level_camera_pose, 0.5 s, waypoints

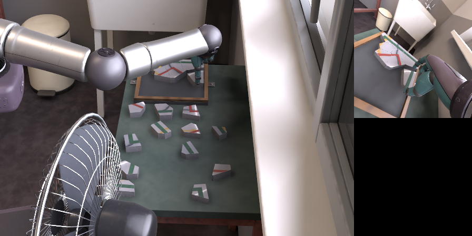R 71 1000 1563, -1 99 11, -5 -11 99, 45, tips 15 6 125, 15 87 126, 7 45 64, -10 42 57, -22 41 52. Base. Camera 1052, 1 60 80, 100 -1 0
R518750641499599511495489599045t500500500i500500500m500500500r500500500l500500500 B500500500

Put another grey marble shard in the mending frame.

R516752641499599516495484599046m500499509r500498508l501498507
